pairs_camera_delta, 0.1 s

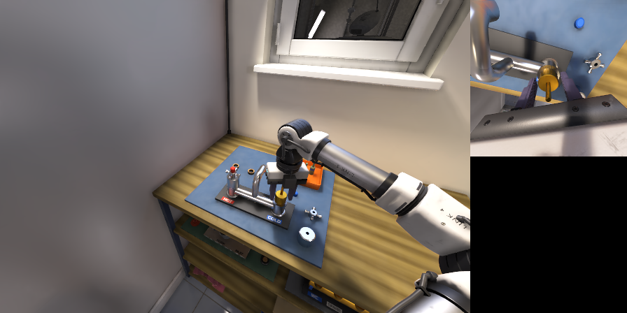R 148 127 568, 0 82 58, 100 0 1, 47. Base. Camera 526, 0 -82 -58

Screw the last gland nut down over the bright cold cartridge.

position x=+0 y=+0 z=+0 rotation rx=+0.0 ry=-4.9 rz=-3.3 | base forward=+0 left=+0 turn_left=+0.0
